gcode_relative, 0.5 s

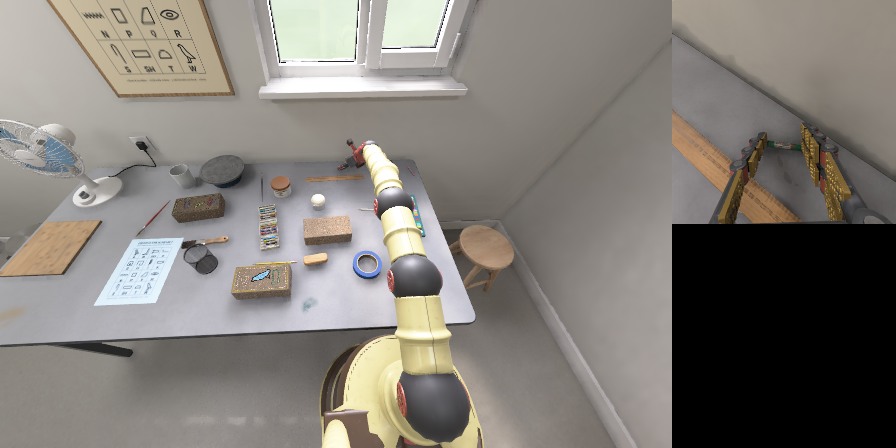R 1046 92 26, 59 34 -73, 61 -78 13, 54. Base. Head -3 53. Camera 56 188 812, 60 -3 -80, -5 -100 0

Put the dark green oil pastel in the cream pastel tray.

G91 G1 X-38.6 Y29.0 Z34.0 A-5.4 B-0.5 C5.7 S44.3
